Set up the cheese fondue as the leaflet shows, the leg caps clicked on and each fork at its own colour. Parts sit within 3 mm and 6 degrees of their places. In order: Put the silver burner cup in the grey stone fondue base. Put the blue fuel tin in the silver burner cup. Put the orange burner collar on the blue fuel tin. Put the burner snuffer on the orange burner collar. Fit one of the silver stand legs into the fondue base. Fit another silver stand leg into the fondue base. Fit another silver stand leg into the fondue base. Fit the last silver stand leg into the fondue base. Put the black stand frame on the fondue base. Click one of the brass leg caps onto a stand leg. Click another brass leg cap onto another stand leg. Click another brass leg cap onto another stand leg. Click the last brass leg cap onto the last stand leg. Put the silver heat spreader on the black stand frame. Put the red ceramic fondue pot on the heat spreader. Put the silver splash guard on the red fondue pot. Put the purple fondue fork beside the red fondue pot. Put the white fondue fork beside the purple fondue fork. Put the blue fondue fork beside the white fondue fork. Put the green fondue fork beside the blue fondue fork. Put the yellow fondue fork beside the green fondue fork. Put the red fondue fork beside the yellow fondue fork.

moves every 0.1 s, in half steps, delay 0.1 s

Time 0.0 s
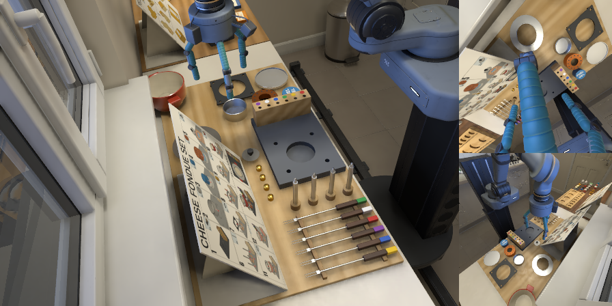C547 R475648447500600500477500597128e532562456

hold
B500496500
B500485500
B500471500
B500458500
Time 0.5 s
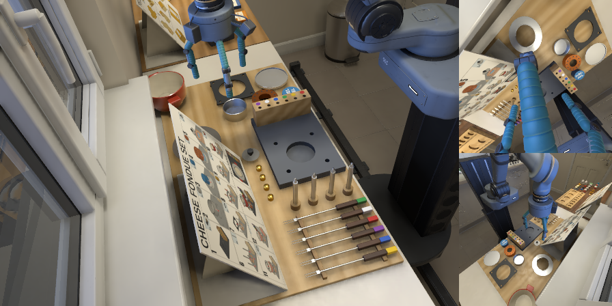C547 R474648450500600500476500597128e531562458

B500449500
B500443500
B500441500
B500443501
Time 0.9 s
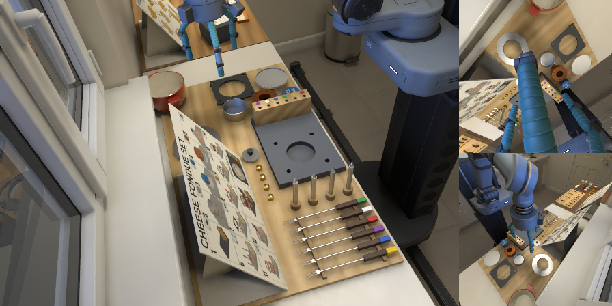C547 R469648474500600500477500597128e526562479

B500450501
B500460500
B499472500
B499486500
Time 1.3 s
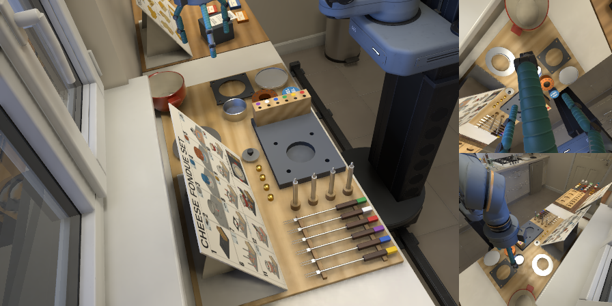C547 R464648494500600499476501597128e521562501

hold
hold
hold
hold
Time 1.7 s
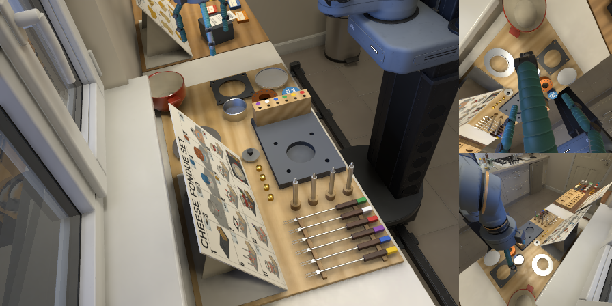C547 R463648495500600500476500597128e520562504

hold
hold
hold
R502510498500500500467
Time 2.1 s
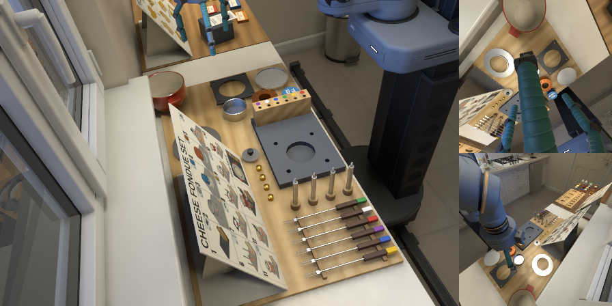C547 R463648495500600500476500597128e520562504

R506524498
R512544495500502500500
R516562493500504500500
R520580491500504500500
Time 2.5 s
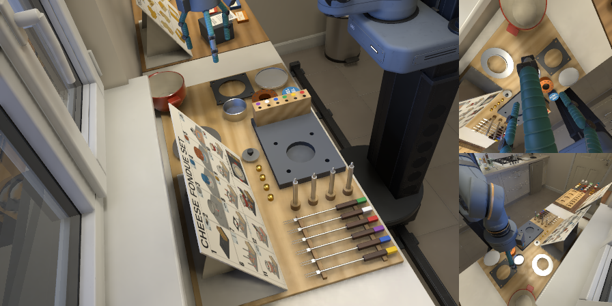C547 R465655495500600500478500597113e520562503

R523592489500504500500
R525596489500506500500
R523596489
R523598489500504502500
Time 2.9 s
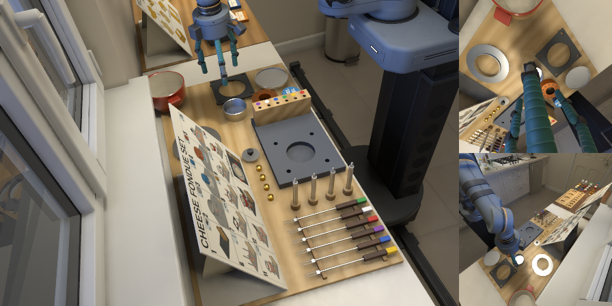C547 R470676492501600500481500598095e516565501

R524596491500504502500
R520582493500504500500
R514566493
R508546496
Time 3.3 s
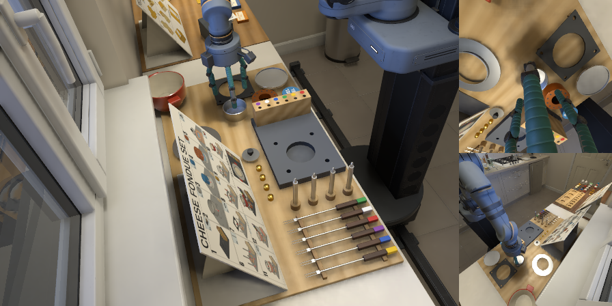C547 R475695490501600501484500599095e507572497

R504528498
R502512500
hold
hold
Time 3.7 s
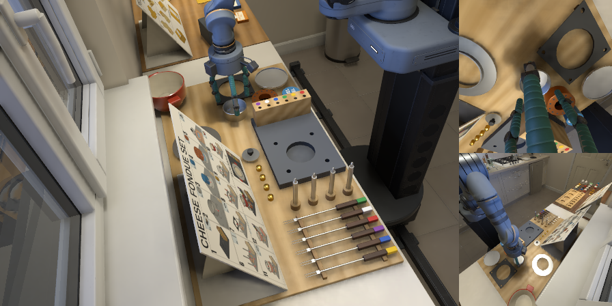C547 R475701490501600500484500599095e504576495

R500500500
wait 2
R500506500
R500512500500502502500
R498520500
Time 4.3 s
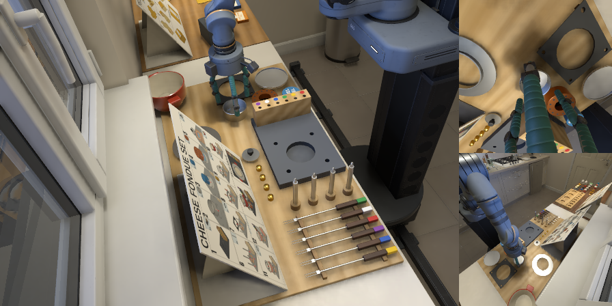C547 R475702490500600500484500599095e503576495

R500526500498500500500
R498522500498500500500
R500516500
hold
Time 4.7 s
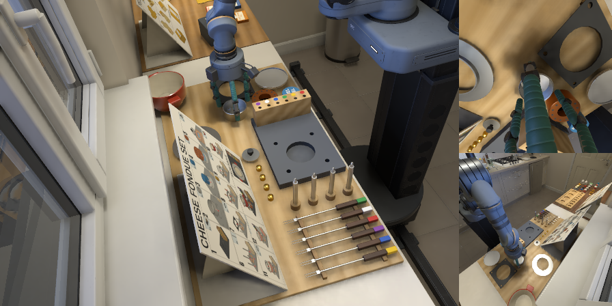C547 R475706490500600500485500599095e501580495

hold
R500500500
hold
R500500500500500500460
R500500500500500500460
R500500500500500500460
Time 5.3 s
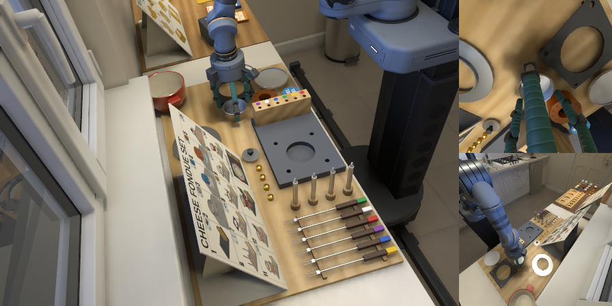C547 R475707490500600500485500599095e500580495

R500500500500500500460
R500500500500500500460
R500500500500500500490
R500500500500500500490
